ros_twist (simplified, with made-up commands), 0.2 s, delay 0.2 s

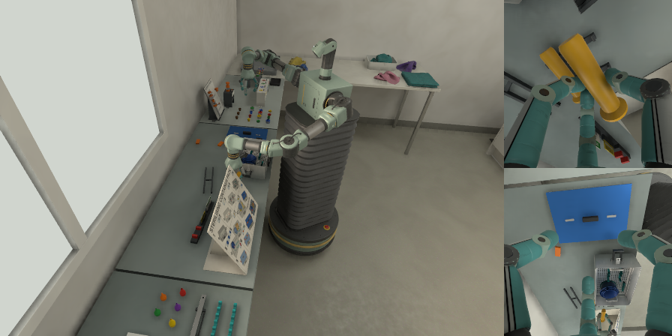R 322 -421 327, 0 1 -100, -41 91 1, 77, tips 0 -47 146, 41 24 146, -40 23 147. L 621 139 93, 0 0 -100, -79 62 0, 19, tips 0 31 148, 8 -7 147, -9 -7 147. Base. Camera 1007 1300 1143, -30 -72 -63, -93 38 2

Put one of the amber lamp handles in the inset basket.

right_twist: {linear: {x: 0.000, y: 0.000, z: 0.000}, angular: {x: 0.00, y: 0.00, z: 0.00}}
right_gripper: {position: 0.078}
right_thumb: {thumb_x: 0.000, thumb_y: 0.000, thumb_z: 0.000}
right_index: {index_x: 0.000, index_y: 0.000, index_z: 0.000}
right_middle: {middle_x: 0.000, middle_y: 0.000, middle_z: 0.000}
left_twist: {linear: {x: -0.092, y: -0.101, z: 0.187}, angular: {x: -0.25, y: 0.09, z: -1.09}}
left_gripper: {position: 0.004}
left_thumb: {thumb_x: 0.000, thumb_y: 0.000, thumb_z: 0.000}
left_index: {index_x: 0.000, index_y: 0.000, index_z: 0.000}
left_middle: {middle_x: 0.000, middle_y: 0.000, middle_z: 0.000}
cmd_vel: {linear: {x: 0.000, y: 0.000}, angular: {z: 0.00}}
